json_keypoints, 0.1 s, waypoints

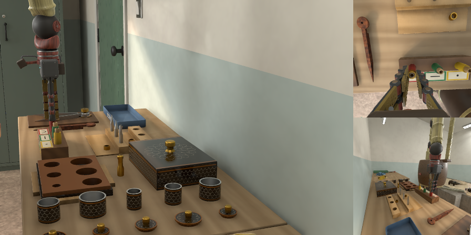R 319 363 97, 0 0 -100, 8 -100 0, 17. Camera 345 -1112 449, 25 94 -25, 97 -25 1
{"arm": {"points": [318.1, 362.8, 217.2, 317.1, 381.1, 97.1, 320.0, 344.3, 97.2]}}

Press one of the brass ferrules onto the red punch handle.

{"arm": {"points": [318.2, 362.1, 214.3, 316.2, 389.4, 94.3, 320.5, 335.5, 94.2]}}
